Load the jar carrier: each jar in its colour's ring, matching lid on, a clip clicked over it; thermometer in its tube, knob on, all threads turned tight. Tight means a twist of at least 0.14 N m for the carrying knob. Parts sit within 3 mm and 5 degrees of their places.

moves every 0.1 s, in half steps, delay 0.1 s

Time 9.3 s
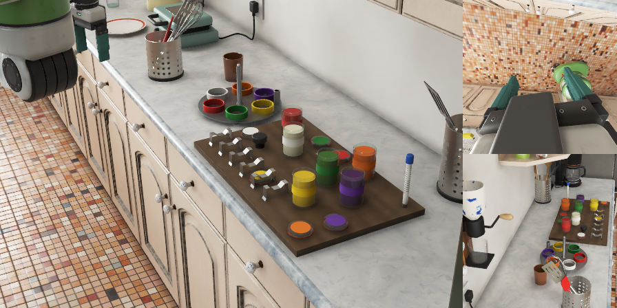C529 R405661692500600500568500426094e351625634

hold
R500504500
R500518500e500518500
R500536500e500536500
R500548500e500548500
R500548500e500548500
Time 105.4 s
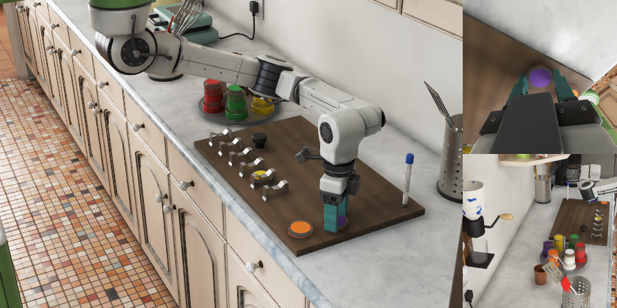C529 R551720576500600500455500411054e519664653

R497482514
R494466530500502500500
R489462564500504500500e483480558
R484468592500506500500e467482582
R481476607500506500500e453488591
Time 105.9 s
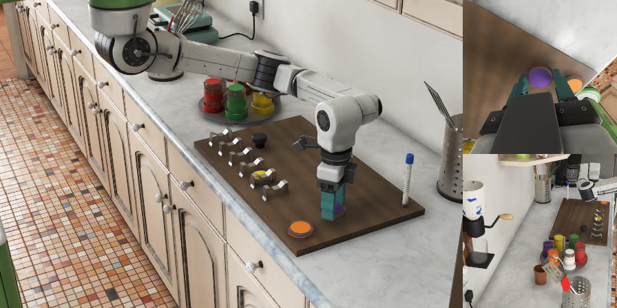C529 R549715583500600500453500412054e518662660

R480482608500506500500e445490589
R480486608502506501500e441490585
R480486608502508501500e436488580
R480486608502508501500e432488576
R480486608500506500500e427486571
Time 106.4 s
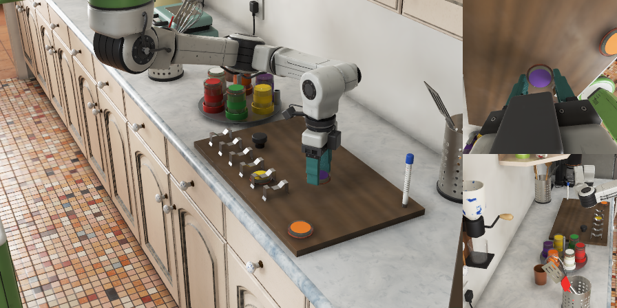C529 R545710612500600500448500415054e503659683

R480486608500506500500e425482568
R480486608500508500500
R480486608502508501500
R480486608502508501500
R480486608502508501500
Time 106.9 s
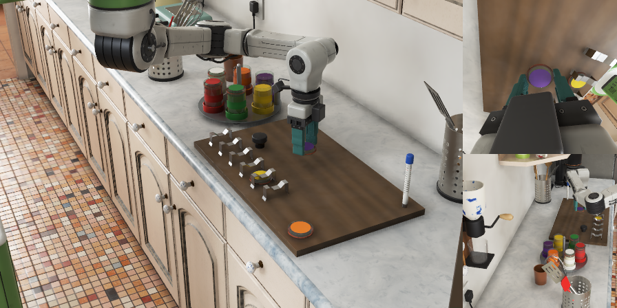C529 R540707641500600500442500418054e482655701

R480486608500508500500e424480536
R480486608500508500500e426476533
R480486610500508500500e431476527
R480486608502506501500
R482486609502506501500
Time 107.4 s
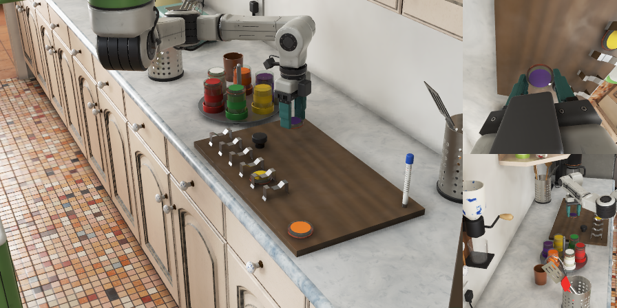C529 R535703671500600500436500423054e462650710

R480486608500508500500
R480486608500508500500
R480486608500508500500e460476509
R480486608502508501500
R480486608503508499500
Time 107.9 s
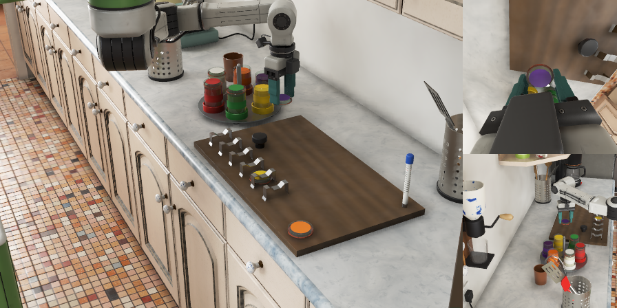C529 R530700700500600500431499428054e449645714

R480486608501508498500
R480486608500506500500e485480504
R480488608502506501500e492480503
R480490608502506501500e502492501
R481492607500506500500
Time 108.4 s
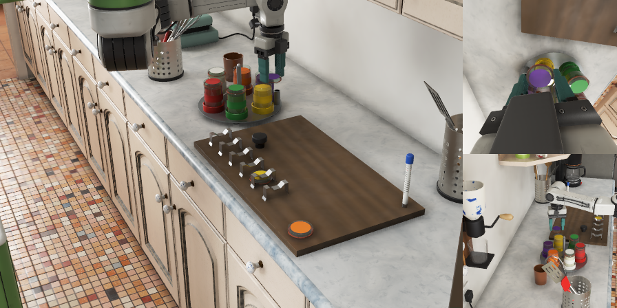C529 R525697729500600500426500432054e444641715

R485500590501506498500
R487508572503504499500
R492512543
R497512519
R500506504
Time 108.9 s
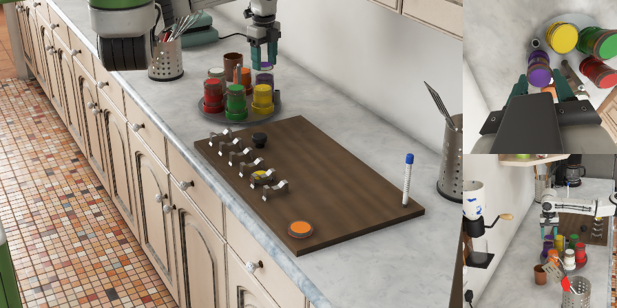C529 R521697751500600500424500435054e446641715

hold
hold
R500498500500502500500
hold
R500498500500500500500
hold
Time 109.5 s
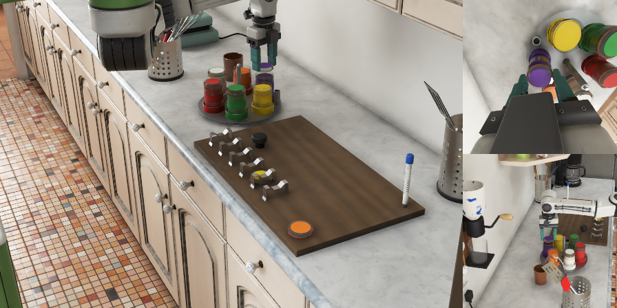C529 R521698751500600500423500436054e447641715

hold
R501512498
R502524496
R502524496
R501514498
R500506500
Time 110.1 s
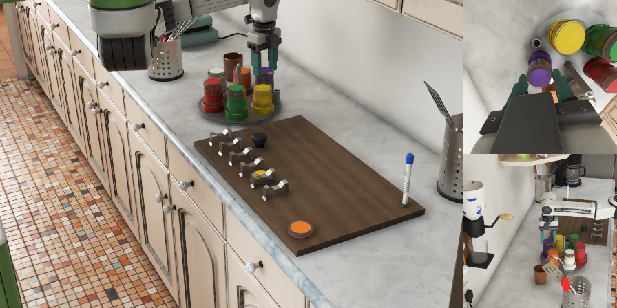C529 R521702751500600500423500436054e447643714

hold
hold
R500504500500500500515
hold
hold
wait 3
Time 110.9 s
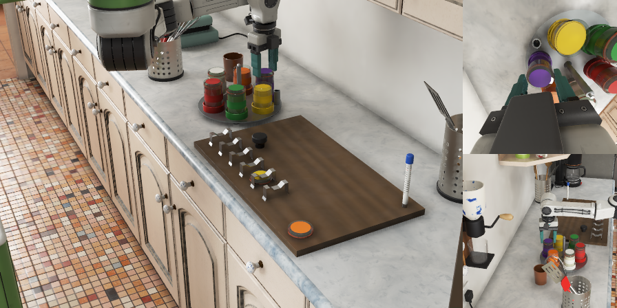C529 R521703751500600500423500436061e448644714

hold
hold
R500486496
R500464491
R502450470
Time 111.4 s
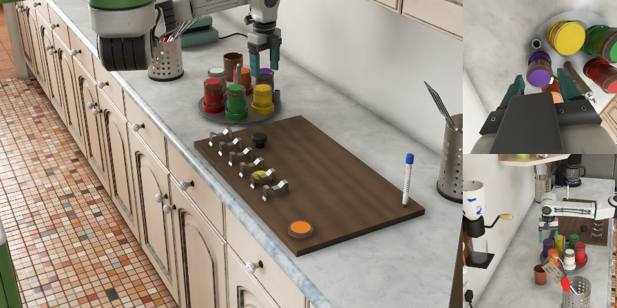C529 R521701751500600500423500436069e447643714

R502452436
R505468409
R506486396
R506502392
R507508390e490516497
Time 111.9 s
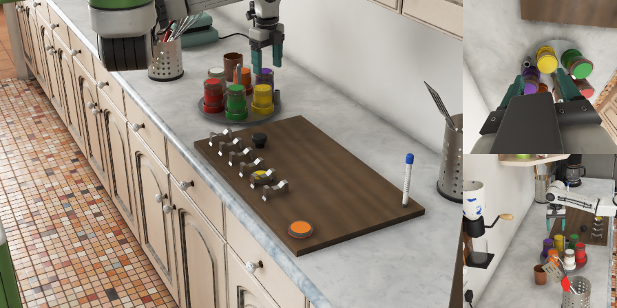C529 R522693730500600501423500436069e442642715

R507512390e499514497
R507514390e506520496
R506516392e513522495
R506514392e521524494
R506512392e527520495
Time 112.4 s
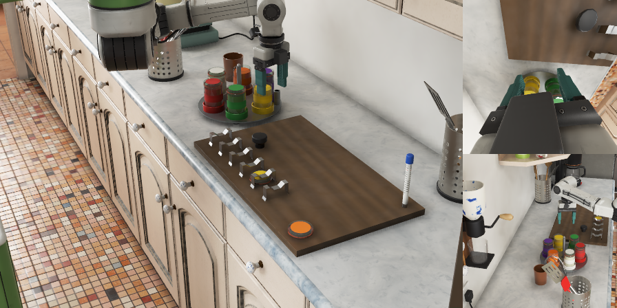C529 R524696702500600501423500436069e442647714

R507514390e534520494
R506514392e542518492
R506514392
R506514392e554508491
R506514392e559504489
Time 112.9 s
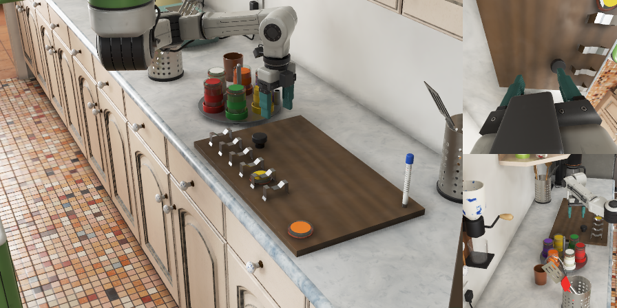C529 R525700672500600500423500436069e452652712

R507512394e567510482
R506512392e572520475
R506512392e575524470
R506512392e582502469
R508514393e588484465
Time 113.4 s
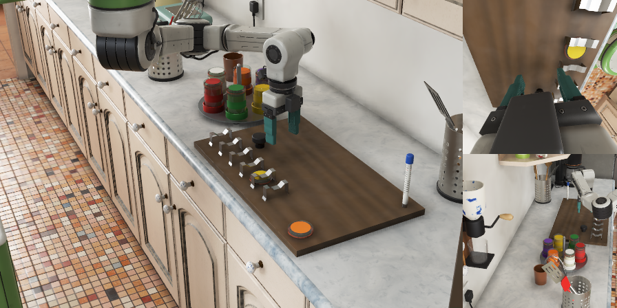C529 R527704644500600500423500436069e471655706

R505514394e588494456
R506512392498500499500e584512446
R506512392e583520436
R506512392e580520428
R505514394e576518422
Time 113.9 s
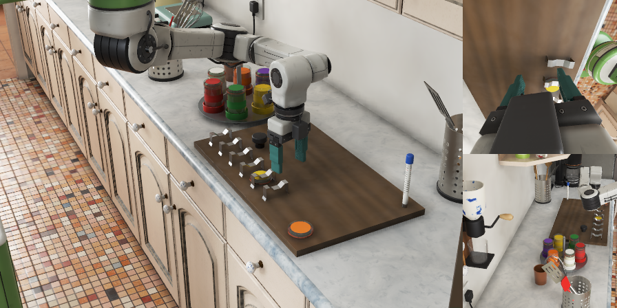C529 R528707615500600500423500436069e494656693

R507514394
R506514392
R506514392
R507516394
R505516404e544506415
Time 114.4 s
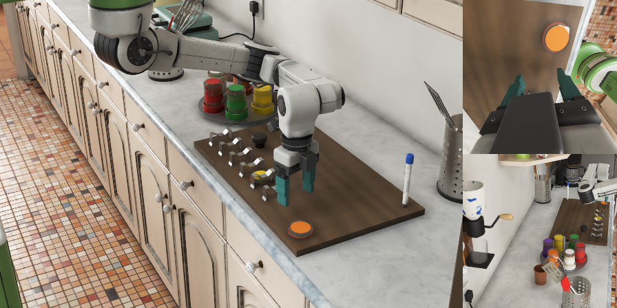C529 R530711586500600500423500436069e513661669

R503516421
R504514446
R502512470
R500508487
R500504496
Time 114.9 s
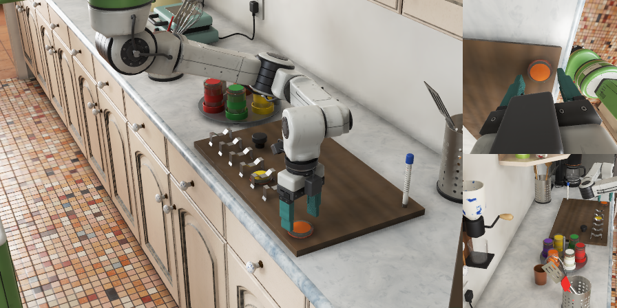C529 R530715571500600500423500436069e520663653

hold
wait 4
R501512503
R501524503
R499524502
R500516500
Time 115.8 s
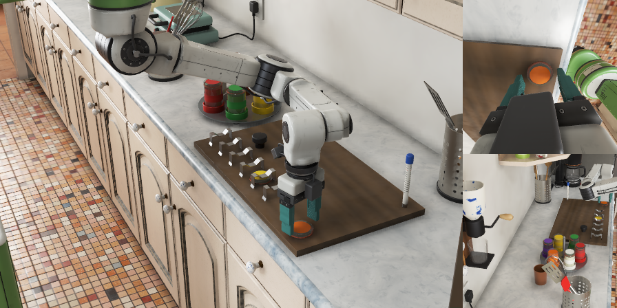C529 R531718571500600500423500436069e519664652

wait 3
R500500500500500500460
R500500500500500500460
R500500500500500500460
hold
hold
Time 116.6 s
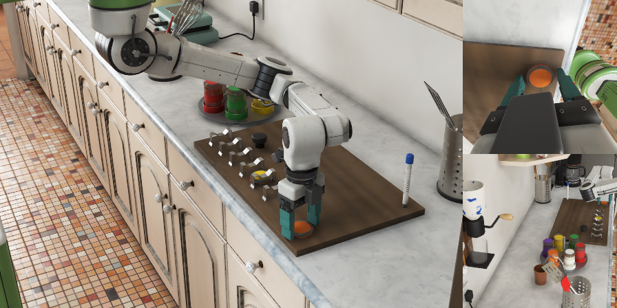C529 R531721571500600500423500436069e519665653

R498498499500500500460
R498498499500500500460
R500498500500500500490
R498488508500500500490
R497472521500500500490
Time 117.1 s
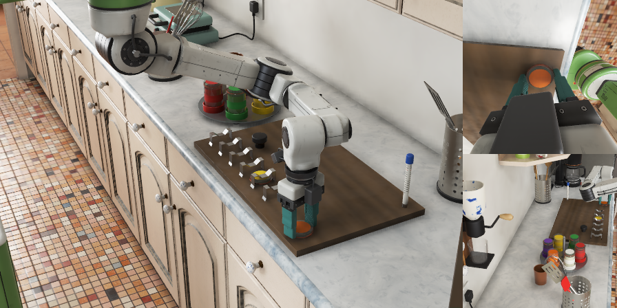C529 R531720571500600500423500436054e519665653

R493460546500498500500
R490460580500494500500e475476574
R486466602500494500500
R482472609500494500500
R482476609502492501500
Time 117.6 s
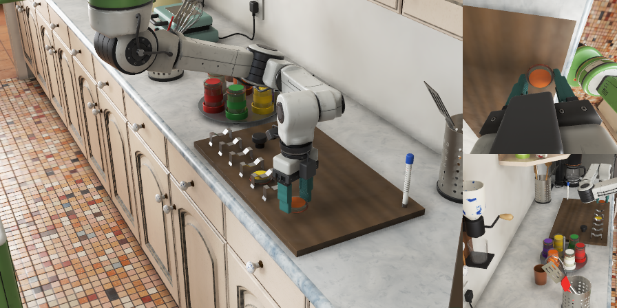C529 R529712586500600500425500434054e514661668

R484478610501492503500
R484478610501492503500e423480589
R484478610500492500500e417476584
R484480610503492499500e412474579
R484480610502492501500
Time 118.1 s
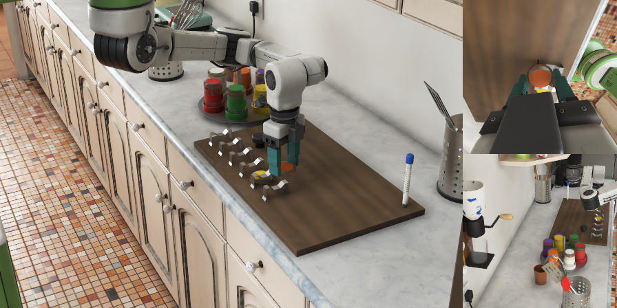C529 R524706616500600500430500428054e494657692

R484478610502492501500
R484480610500492500500
R484480610500492500500
R483478612500492500500
R484478610502490501500e406472532
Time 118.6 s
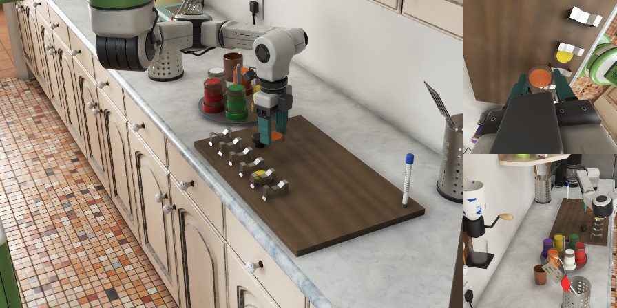C529 R520701645500600500436500423054e467652708

R482478609502490501500e413472524
R484478610502492501500e418476518
R484480610500492500500e423480511
R484480610500492500500e432478507
R484478610500490500500e440480504
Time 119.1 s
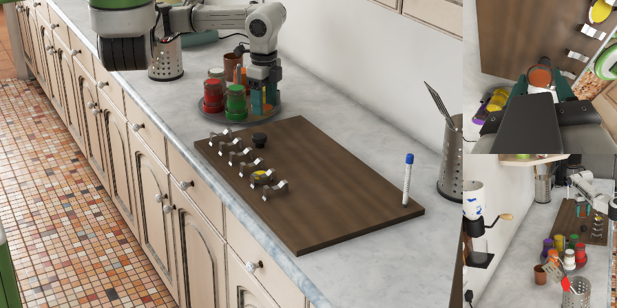C529 R516695675500600500442500418054e444646714

R485478608502490501500e447480503
R484480610503492499500e455482500
R484480610501492498500e465490499
R484478610500492500500e474496498
R484478610502492501500e483500498
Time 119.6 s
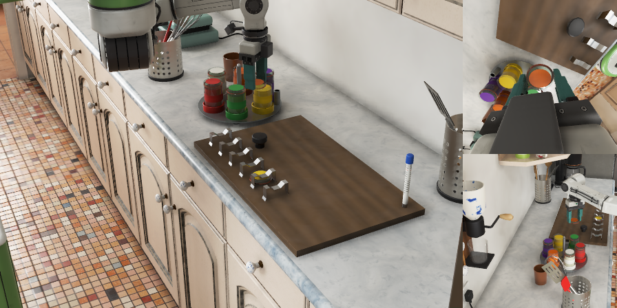C529 R512690705500600500449500414054e431642715

R484478610502492501500
R482480609502490501500e502496501
R485478608502492501500e506498501
R485484608503492499500e513498502
R484490610500492500500e523496502
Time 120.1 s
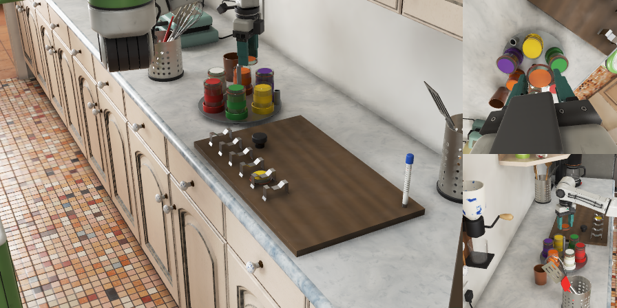C529 R508684734500600500456499410054e430641715

R486508607500492500500e528494502
R487532600502494501500
R491552578503494499500
R496564549503494499500
R500558522
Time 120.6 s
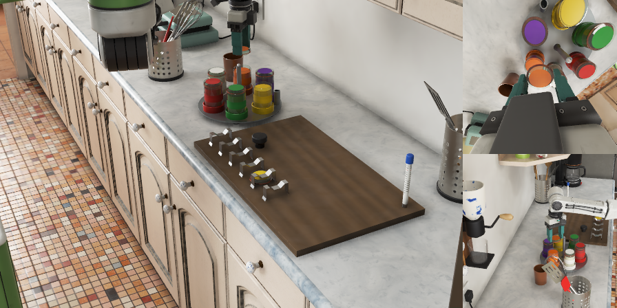C529 R504689761500600499462499408054e437641715

R501538507502498501500
R500520500
hold
hold
hold
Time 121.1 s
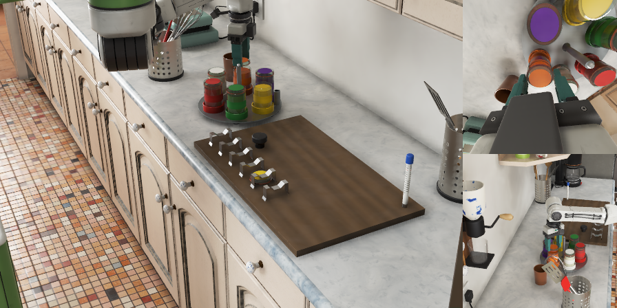C529 R504699764500600500464500407054e438645714

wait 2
R503510499
R503522499
R503524499
R501516498
hold
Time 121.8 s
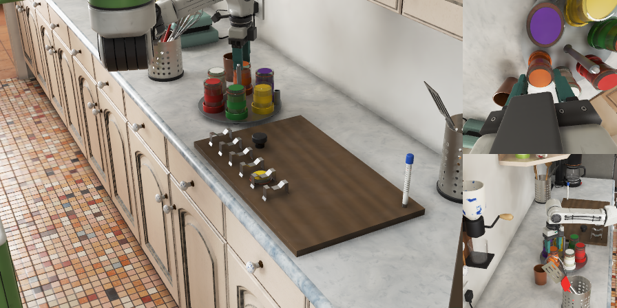C529 R504702764500600500464500407054e439647714

hold
hold
hold
R500500500500500500521
hold
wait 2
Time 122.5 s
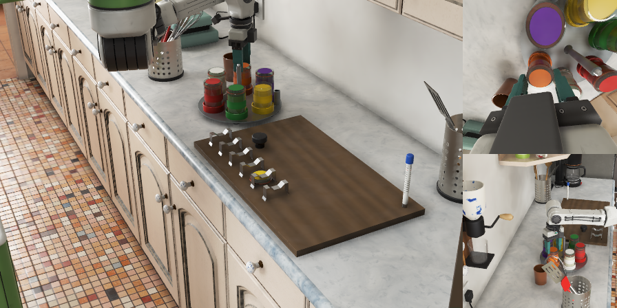C529 R504703764500600500464500407059e439648714

hold
hold
R501486498
R499462497500502500500
R500436487500504500500e488466505
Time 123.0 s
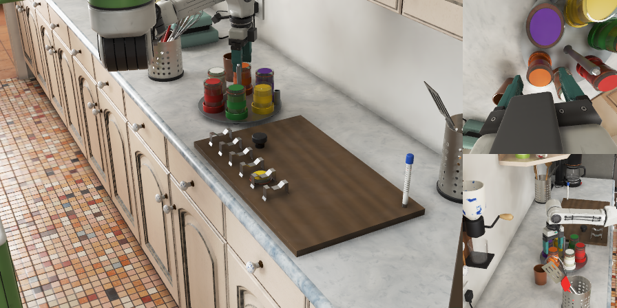C529 R505701764500600500463500407075e439647714

R502418468500508500500e479458506
R504422442500514500500
R506446416500516500500
R508476397500516500500e462500497
R509498391500516500500e464504496
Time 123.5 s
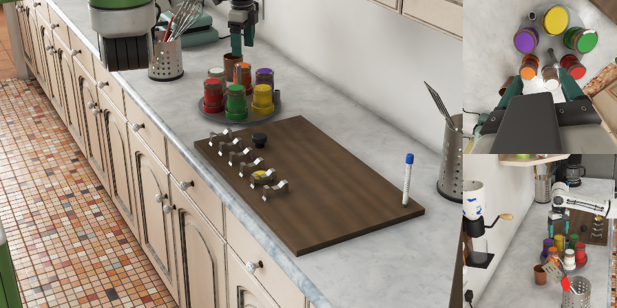C529 R506684749500600501454501411075e433640715

R507514390498516499500e473508496
R507522390497516501500e479506497
R508522388497516501500e486506497
R510524389498516499500e492506498
R509524391498518499500e503510499
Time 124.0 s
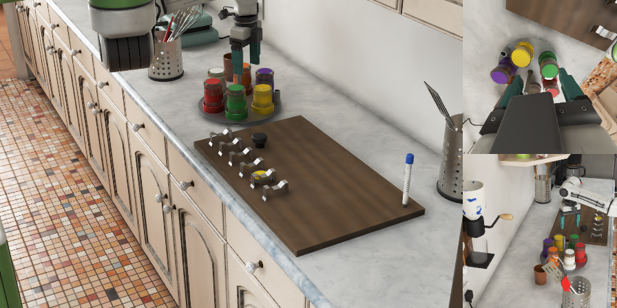C529 R507688720500600501441501419075e426641714

R509524391497518501500e513514500
R508524388497518501500
R507522390500518500500
R509522391500518500500
R509522391498518499500
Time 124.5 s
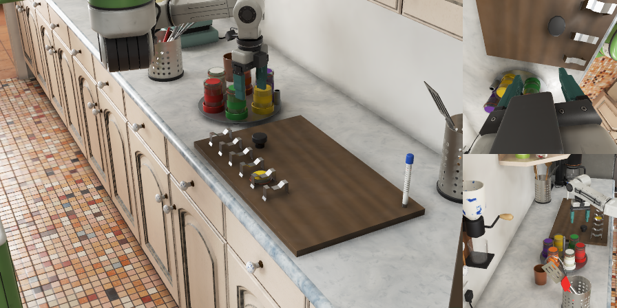C529 R509694691500600501429501430075e429645714

R509522391498518499500e553522497
R508522393500516500500e562516497
R508522393500516500500e570518494
R508522393498516499500e577522489
R506522392497518501500
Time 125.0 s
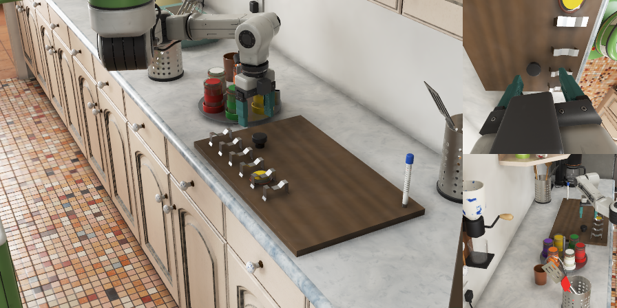C529 R511700662501600501419501442075e444651713

R509522391499516502500e597506483
R508522393500516500500e604490478
R508524393500514500500e607500468
R507524403498512499500
R506524419498512499500
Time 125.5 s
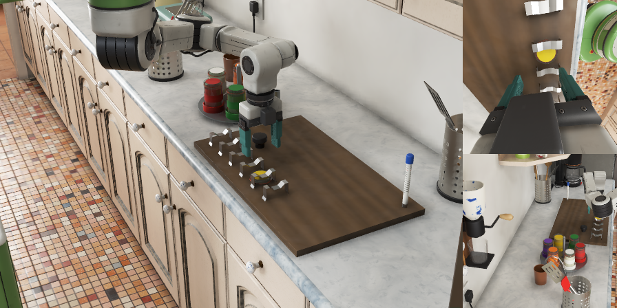C529 R513707634500600501411500454075e471653707

R503520444
R502516468500504500500
R500508487
hold
R500500500
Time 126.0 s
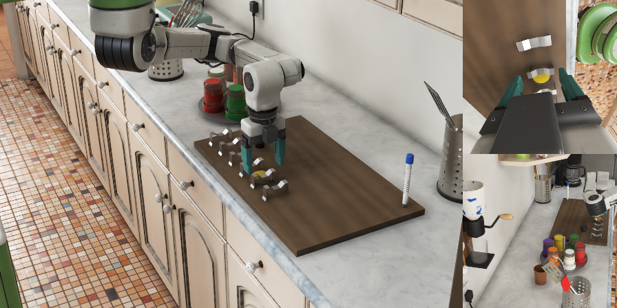C529 R513711623500600501409501459075e483658699

hold
R500500500
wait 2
R498520499
R498536499499498502500
R498534499
R500522500
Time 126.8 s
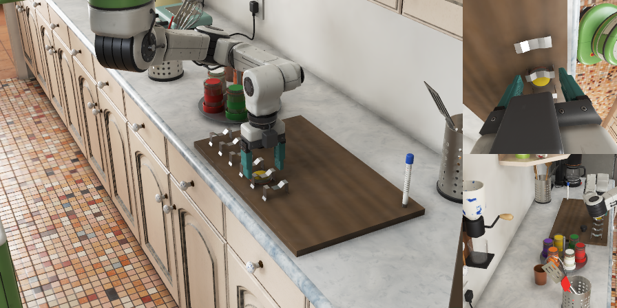C529 R513715623500600500409500458075e482660699

hold
R500504500
hold
hold
R500498500500500500460
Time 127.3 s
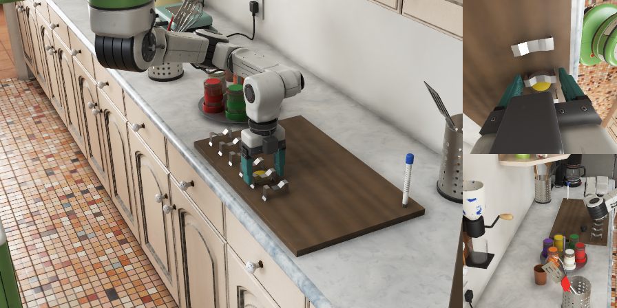C529 R513718623500600500409500458075e481662699

R500498500500500500460
R500498500500500500460
hold
R498500499500500500460
R498500499500500500460
R500500500500500500490
R500500500500500500490
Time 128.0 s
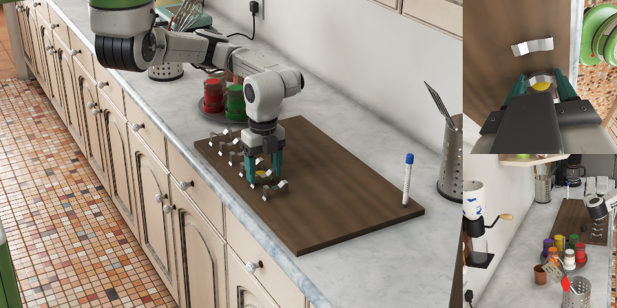C529 R513718623500600500409500458059e481662699

R500496500500500500490
R500478504500498500500
R500456513500496500500
R499444542500486500500
R501444572500476500500
R501454594500472500500
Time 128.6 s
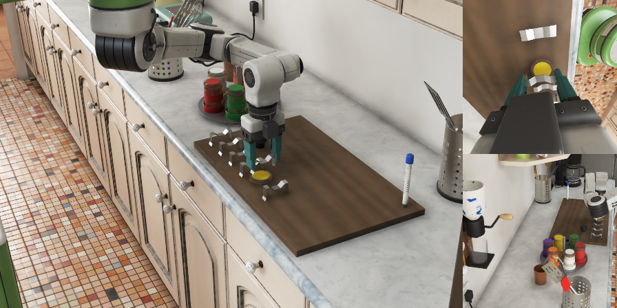C529 R513709629500600500413500451059e479658702

R502468601500472500500e411466541
R500480605500470500500
R500484605500468500500
R501486607502466501500
R501486607502466501500
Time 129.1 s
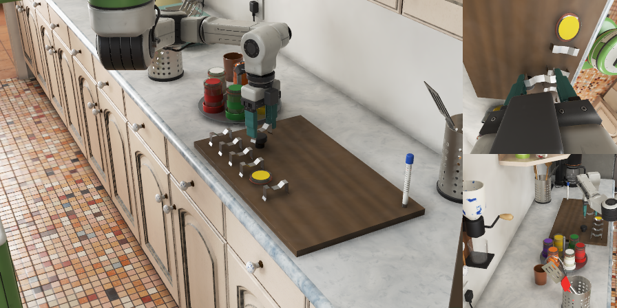C529 R514702656500600499430499429059e455651712

R500488605501466498500
R500488605501466498500e441484507
R502488606502466501500e453482506
R501488607502466501500e461484503
R500486605500464500500e466488501
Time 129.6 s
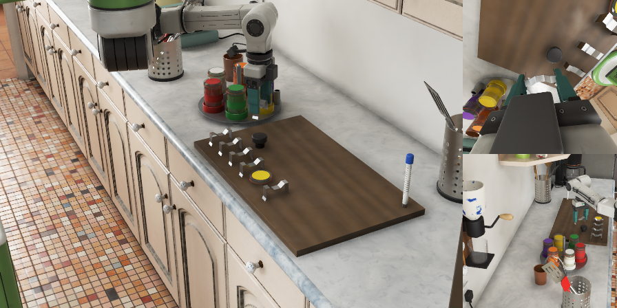C529 R514699685500600500455500411059e439647714

R500486605501464498500e475486501
R502488606503464499500e484488501
R501488607502466501500e490486502
R499488606500466500500e496482503
R496488605500466500500
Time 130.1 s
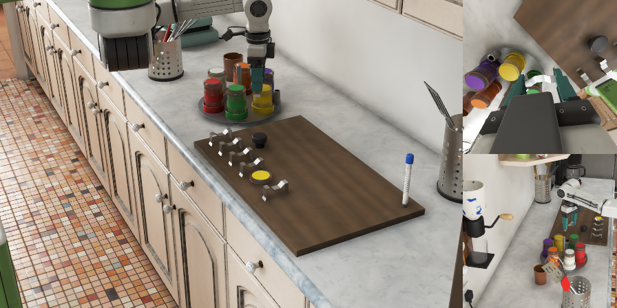C529 R515695713500600500487499401059e433644715

R491486605503466499500
R489486604503468499500
R483486603502468501500
R477488602502468501500
R470490601503470499500e511502501
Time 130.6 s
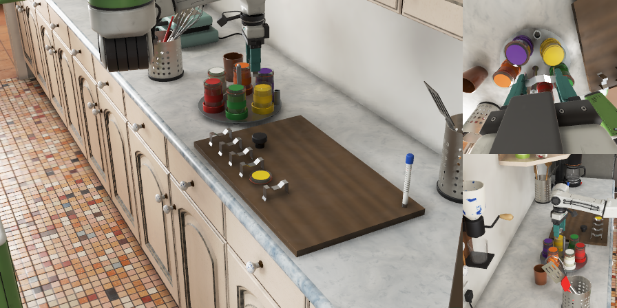C529 R512692741500600500518500402059e434641715

R468494598501472498500
R471504582500476500500
R477510560502482501500
R488514534
R495512515502496501500
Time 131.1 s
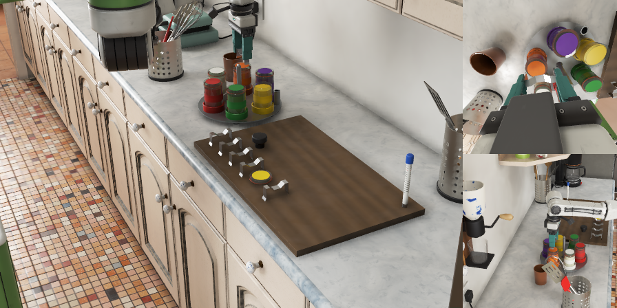C529 R505692763500600500538500408059e437640715

R500508504
R500502500500500500500
hold
hold
hold
R501514498
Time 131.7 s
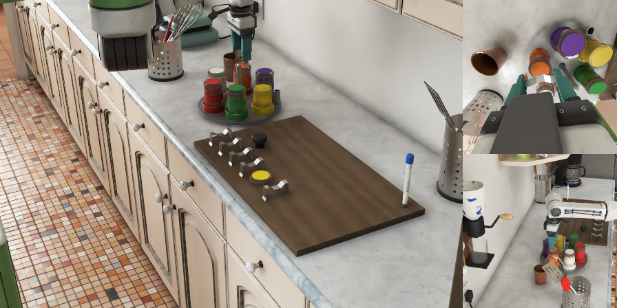C529 R504694764500600500539500408059e438641715

R501530498
R500536500
R498532499
R498528499
R500526500
